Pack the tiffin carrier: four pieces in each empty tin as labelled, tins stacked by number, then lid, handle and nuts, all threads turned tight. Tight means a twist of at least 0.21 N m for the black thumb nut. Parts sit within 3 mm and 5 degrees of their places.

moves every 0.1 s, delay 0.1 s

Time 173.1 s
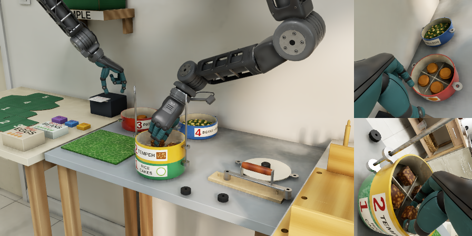C519 R486610522471591530448511416013t515527624i515566625m507544571r490540563e571525478 L438595614500600499403500478028t515483624i515423626m507457574r490459566e369472590

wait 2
R501501499
R501501499499499500500
hold
R500500500500499500500
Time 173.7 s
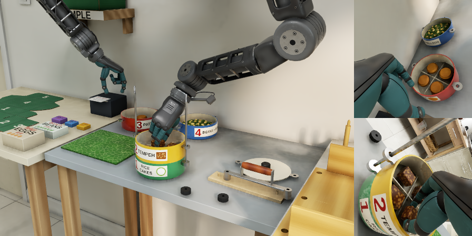C519 R486611522471591529448511415013t515527624i515566625m507544569r490540561e571525478 L438595614500600499403500478028t515483624i515423626m507457574r490459566e369472590

hold
hold
hold
Rt500502500i500498500
Rt500501500i500499500
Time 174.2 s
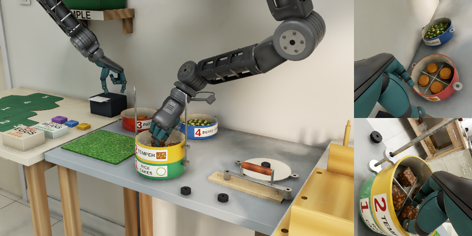C519 R486611522471591529449511415013t515527624i515566626m507544569r490540561e571525478 L438595614500600499403500478028t515483624i515423626m507457574r490459566e369472590

Rt500498500i500502500
hold
hold
hold
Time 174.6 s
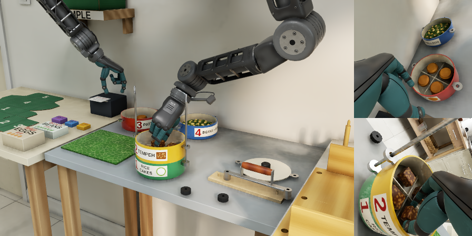C519 R486611522471591529449511415016t515525624i515568626m507544569r490540561e571525478 L438595614500600499403500478028t515483624i515423626m507457574r490459566e369472590

R500499500t500501500
R500497500
R500491500
R500482500
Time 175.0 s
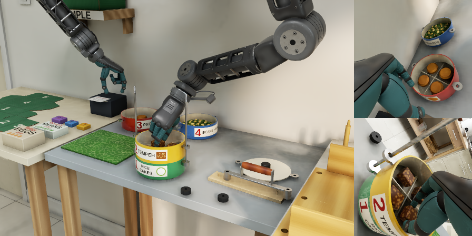C519 R486610522471591529449511415016t515525624i515568626m507544569r490540561e571525478 L438595614500600499403500478028t515483624i515423626m507457574r490459566e369472590

R497475497i500501500m500500502r500500501
R492472492r500500503
R487476488t500499500m500499503r500500504
R484484488m499500502
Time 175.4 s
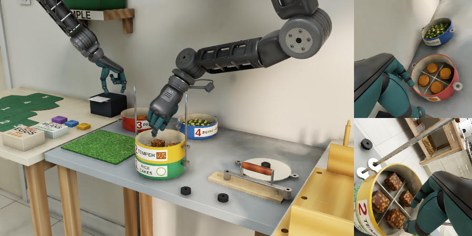C519 R484600520471591529449511415016t515525624i515569626m507544571r490540563e574523477 L438595614500600499403500478028t515483624i515423626m507457574r490459566e369472590

R487492491m499500502
R493497496m500500502r500500501
Rm500500502
hold
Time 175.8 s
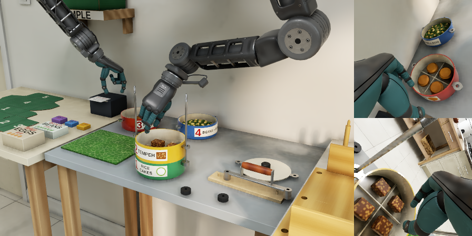C519 R480596517471591529449511415016t515525624i516569626m506543573r490540566e573524475 L438595614500600499403500478028t515483624i515423626m507457574r490459566e369472590

hold
R501495498495501497500
R503490494489502493500
R505490489483502488500
R508494483478502485500
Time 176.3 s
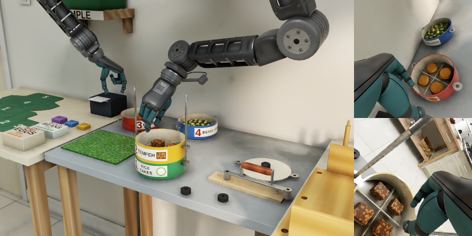C519 R481595515475594523448507415017t515525624i516569626m506543574r490540566e572524477 L438595614500600499403500478028t515483624i515423626m507457574r490459566e369472590

R509498481476501484500
R509502483477500485500
R507506488482500488500
R504508493487500492500
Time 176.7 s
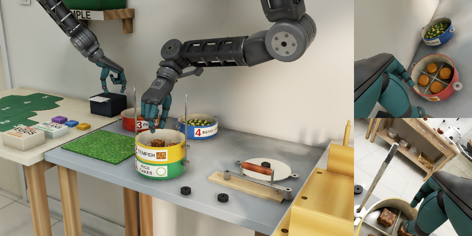C519 R485594507496600492446491416017t515525624i516569626m506543574r490540566e566527483 L438595614500600499403500478028t515483624i515423626m507457574r490459566e369472590

R502506497493500496500
hold
R500500500
hold
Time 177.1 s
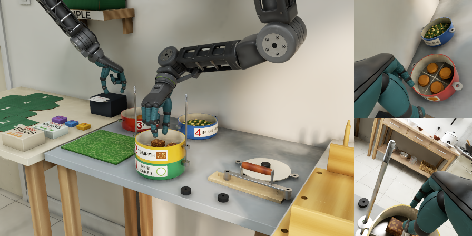C519 R487596505504598480446485417017t515525624i516569626m506543574r490540566e563528486 L438595614500600499403500478028t515483624i515423626m507457574r490459566e369472590

R500502500
R500510500
R500519500
R499526499
